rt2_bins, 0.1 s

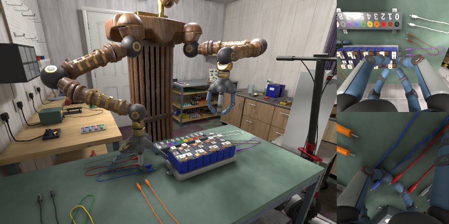R 436 -383 0, 0 0 -100, -93 36 0, 9, tips 0 -14 163, 146 0 158, 0 14 163, -146 0 158. L 556 37 247, 0 0 -100, -61 80 0, 30, tips 0 25 179, 25 0 179, 0 -25 179, -25 0 179. Base. Camera 1086 -664 529, -78 54 -33, 57 82 1

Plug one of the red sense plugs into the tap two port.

0 128 128 128 128 128 128 255 128 130 126 125 128 131 128 125 125 131 128 131 128 128 128 128 128 128 216 128 128 128 128 128 128 128 128 128 128 128 128 128 128 128
